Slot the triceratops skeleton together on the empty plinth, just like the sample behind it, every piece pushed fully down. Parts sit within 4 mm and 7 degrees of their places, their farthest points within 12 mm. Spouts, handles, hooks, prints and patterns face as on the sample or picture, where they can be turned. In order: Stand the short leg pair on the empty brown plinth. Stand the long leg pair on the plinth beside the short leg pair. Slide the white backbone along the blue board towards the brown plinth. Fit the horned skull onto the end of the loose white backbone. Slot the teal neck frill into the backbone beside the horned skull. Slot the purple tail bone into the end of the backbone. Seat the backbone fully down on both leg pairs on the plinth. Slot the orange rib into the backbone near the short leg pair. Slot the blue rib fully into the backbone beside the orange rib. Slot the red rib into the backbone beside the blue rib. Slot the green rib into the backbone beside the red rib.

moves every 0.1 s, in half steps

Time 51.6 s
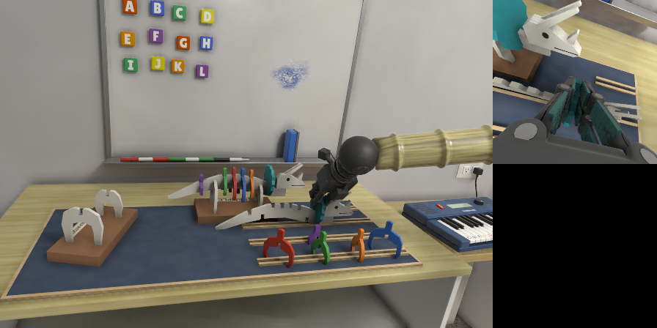C519 R555598477484575564597500523014e678531415

R498498499
R498494499
R498474499
R500452500
R500434500
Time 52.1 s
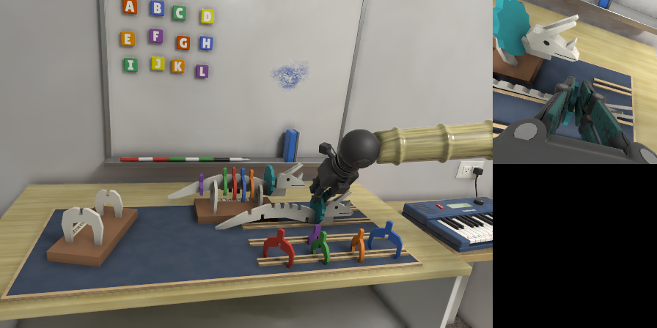C519 R555593477484575564597500523013e679529414

R498428499500498500500
R498440495500484500500
R499454490498472499500
R503466486498466499500
R502476480500462500500
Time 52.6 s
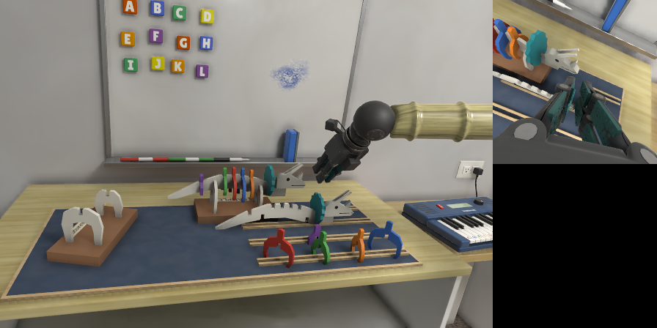C519 R556578475474576560592500540013e685525410

R503482474500462500500
R502484471498462499500
R504488472498462499500
R505492471499462502500e537522482
R504496468499464502500
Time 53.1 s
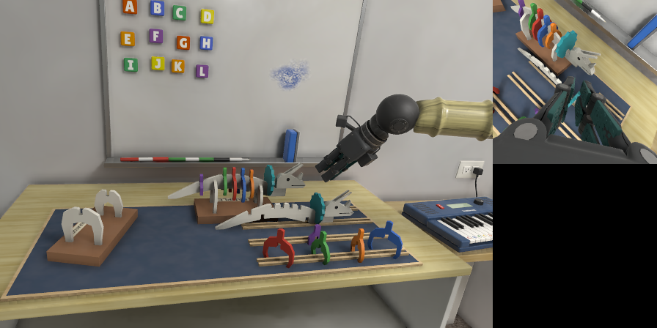C519 R556575469456576548574500568013e696528405

R506500469498464499500
R504500468498462499500
R504502468500462500500
R502506467500462500500
R501510469498462499500
